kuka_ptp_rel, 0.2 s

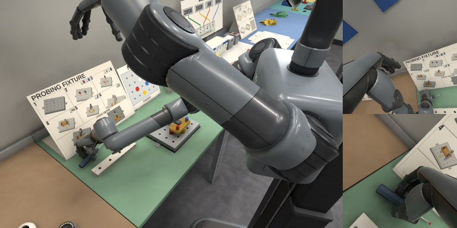R joints 48 3 -49 44 5 -57 68, 706 -22 17, 0 1 -100, 98 -21 0, 26, tips 17 26 123, 25 69 124, 6 68 124, -13 40 66. L joints 120 34 -80 62 -91 83 -126, 601 -82 533, 0 0 -100, -100 0 0, 96, tips 17 13 122, 29 -106 123, 6 -107 125, -18 -107 121. Torso joints 744. Base. Camera 253 535 783, 14 -77 -63, -97 -22 4

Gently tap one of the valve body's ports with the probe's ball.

R: PTP_REL {A1 0.17, A2 -0.39, A3 -0.22, A4 -1.21, A5 0.02, A6 0.81, A7 0.21}
R: GRIP(11.5)
R: SET_thumb({thumb_x -0.2, thumb_y 10.3, thumb_z 0.2})
R: SET_index({index_x -1.2, index_y -10.7, index_z 0.7})
R: SET_middle({middle_x 0.0, middle_y -10.3, middle_z 0.2})
L: PTP_REL {A1 -0.06, A2 -0.20, A3 -0.03, A4 -0.35, A5 0.00, A6 -0.05, A7 -0.17}
